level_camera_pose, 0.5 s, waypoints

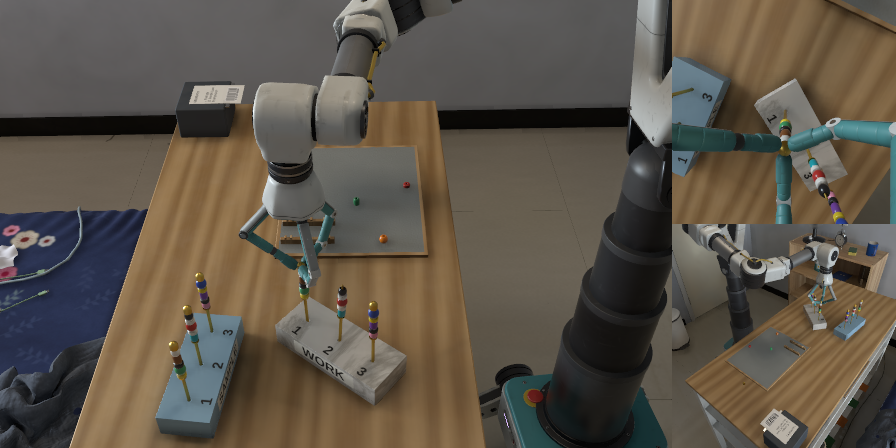R -80 792 774, 0 100 0, 99 -1 -17, 8, tips 0 -9 167, 9 6 167, -9 5 166. Base. Camera 1729, -2 66 75, 100 4 0
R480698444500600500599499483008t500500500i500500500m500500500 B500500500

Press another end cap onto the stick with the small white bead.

R480699444501600500599499483000t500502499i495497498m503498499
